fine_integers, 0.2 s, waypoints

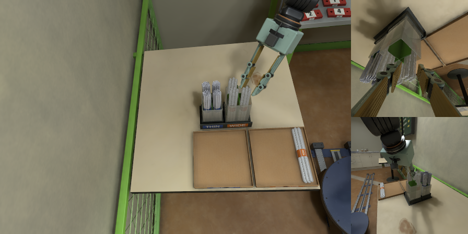R 688 -272 233, 44 44 -78, -71 70 0, 43. Camera 857 323 1070, 13 -49 -86, -99 -2 -13
68809,-27245,23346,-9634,23082,3363,4312

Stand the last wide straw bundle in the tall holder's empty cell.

67335,-28298,25581,-9693,23182,3267,4312
